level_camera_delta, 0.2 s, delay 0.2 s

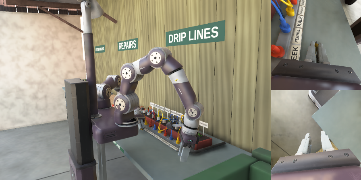R 196 455 842, -20 97 11, 6 -10 99, 32. L 30 591 1588, 20 57 -80, -94 -13 -33, 11. Base. Camera 636, -1 17 99, 100 4 0

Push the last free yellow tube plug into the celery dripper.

R500500500 L502467500490471520489 B500500500
